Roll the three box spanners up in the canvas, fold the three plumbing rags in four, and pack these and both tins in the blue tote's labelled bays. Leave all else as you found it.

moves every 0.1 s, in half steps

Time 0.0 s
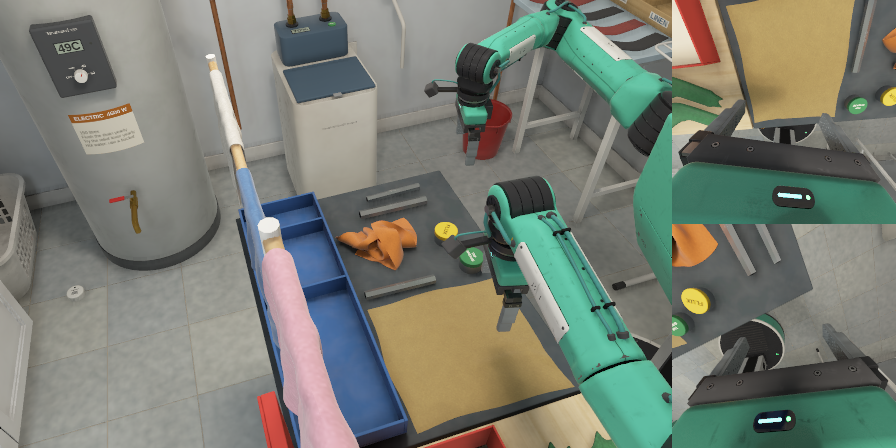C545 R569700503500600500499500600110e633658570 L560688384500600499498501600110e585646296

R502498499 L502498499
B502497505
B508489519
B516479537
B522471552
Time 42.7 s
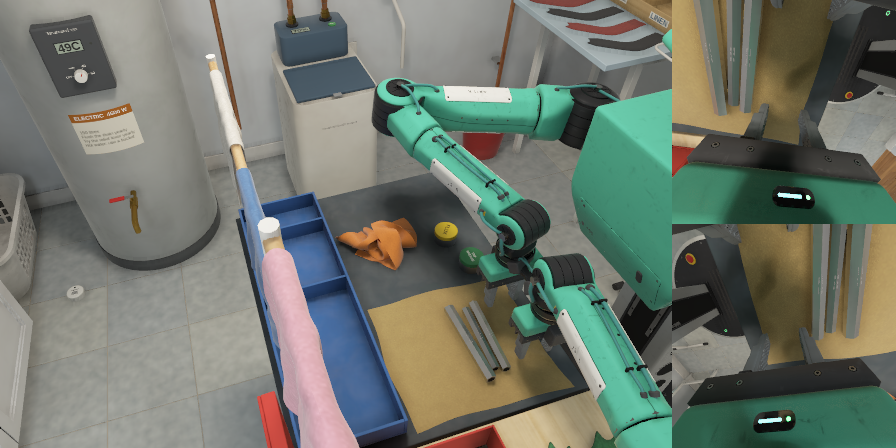C545 R576727412500600500404500471044e528661490 L584728382500600500596500529045e601669291

R504522502 L500524503e498508501
Le502498499
R501502502 L501500502
hold
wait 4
R502498499
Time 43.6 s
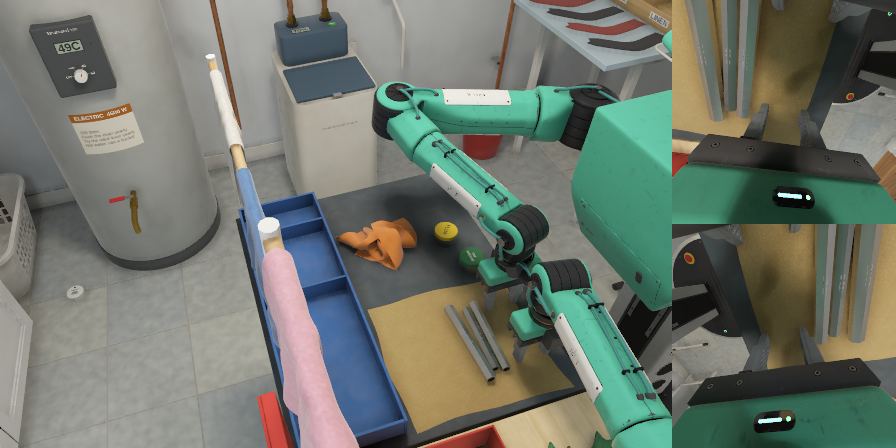C545 R576729412500600500404500471044e527663490 L583730382500600500596500529045e600670291

hold
hold
hold
R501504502 L501502502
R501510502 L501510502
R501514502 L501514502
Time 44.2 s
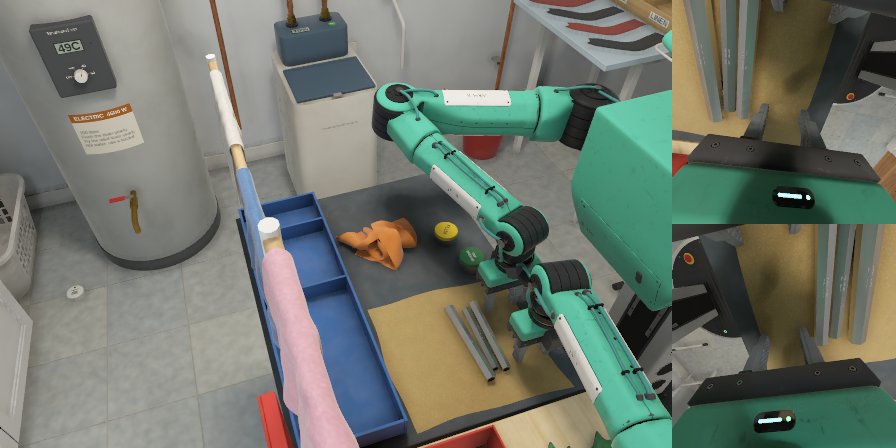C545 R576730412500600500404500471044e527663490 L583731382500600500596500529045e600671291

R503510500 L501510502
R503506500 L501506502500500500497
L501506502500500500496
L500504500
L500504500501500502503
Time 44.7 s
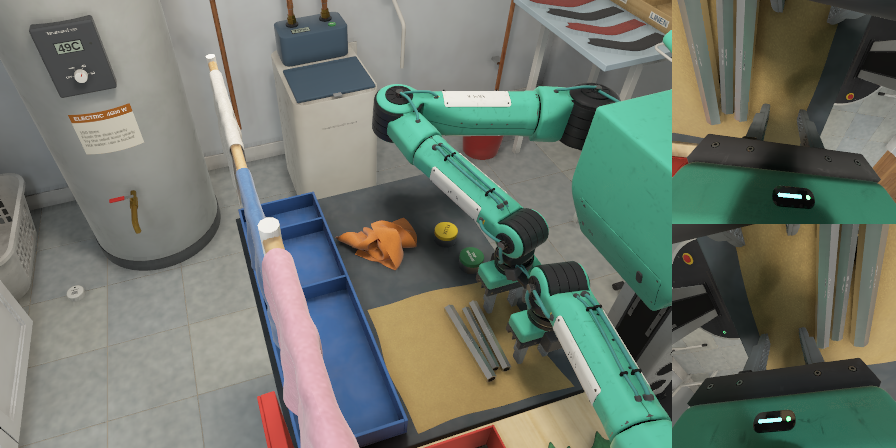C545 R576731412500600500404500471044e527664490 L584732382500600500596500528041e600671292

R501504502500500500495 L500502500501500502497
R498504501 L500502500
R497504500500500500495 L497502500498500501495
R496504501 L494504499
R496504501501500502495 L494502499500500500495
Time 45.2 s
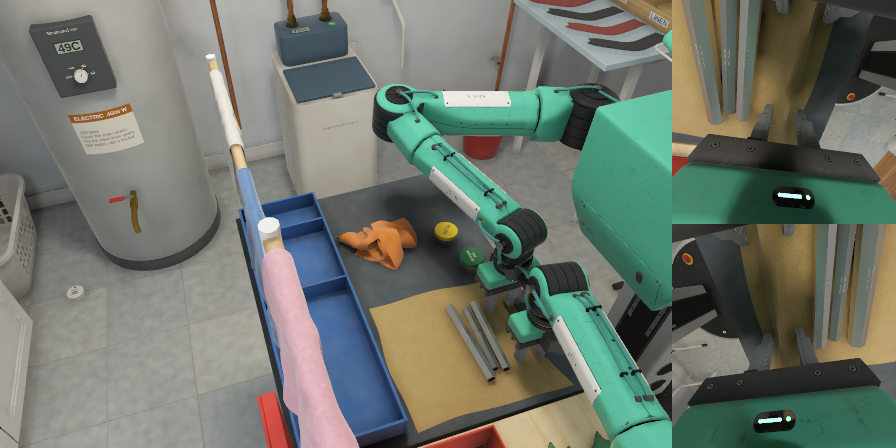C545 R575731411500600500404500471034e527664490 L583732382500600500596500528034e600671291

R496504501
R497504500500500500494 L497502500500500500495
R496504498 L496504498
R496504501500500500496 L494504499498500501495
R496504501 L496502498
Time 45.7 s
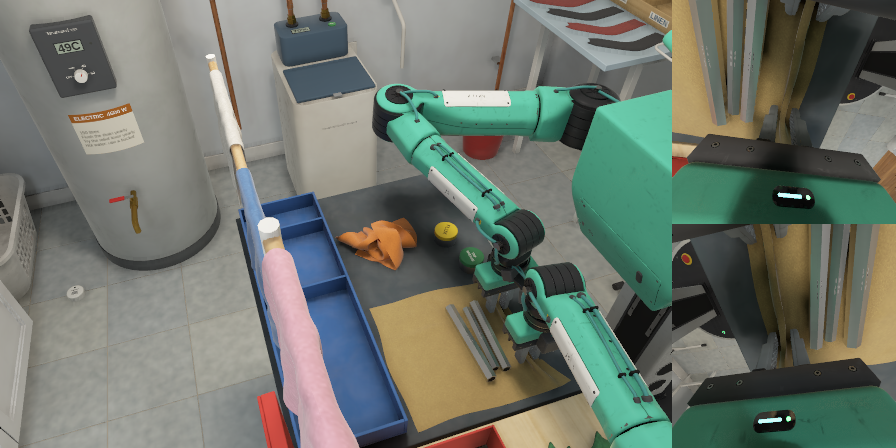C545 R574731411500600500404500471019e527664490 L582732381500600500596500528019e600671291

R496504501500500500494 L497502500501500502495
R496504498 L497504500
R497504500501500502496 L496504498500500500496
R497504500 L494502499
R496504501500500500497 L494504499500498500497
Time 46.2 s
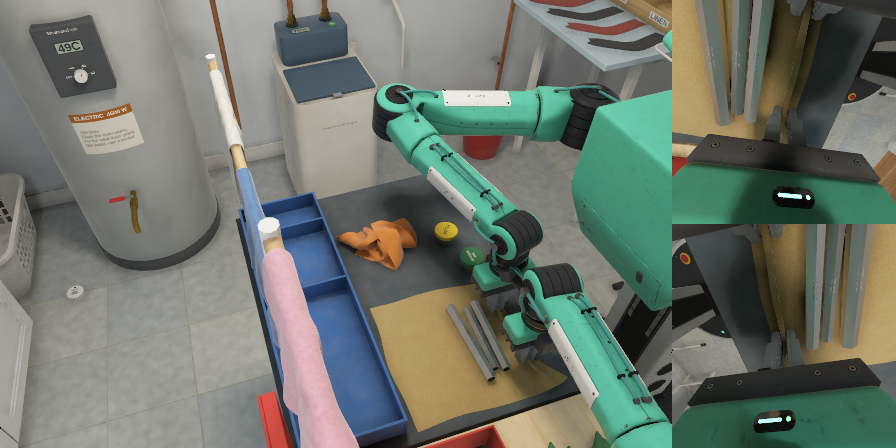C545 R573731411500600500404500471009e527664490 L581732381500600500596500528010e601671291

R494504499
R494504499 L497502500
L496502498
R497504500 L496504498
R498504501
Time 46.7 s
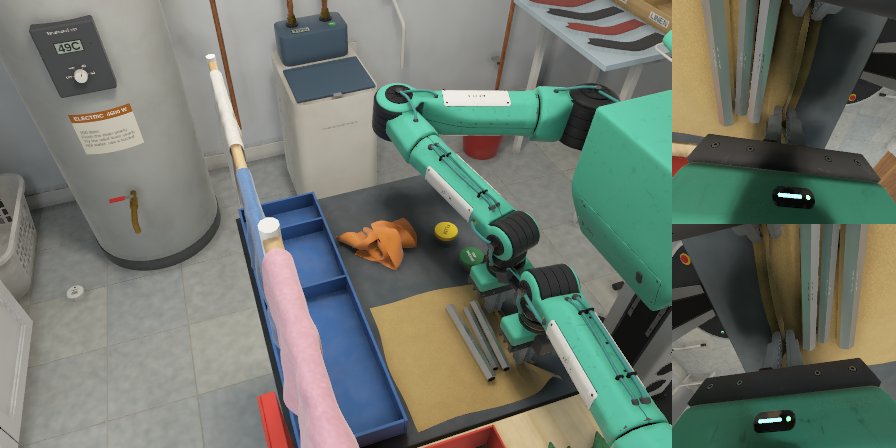C545 R572731410500600500404500471007e527664491 L579732381500600500596500529008e601671291

hold
hold
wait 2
R498500501 L500498500
R498494501502500499500 L498494501500500497500
R497484500503500495500 L496484501501502494500
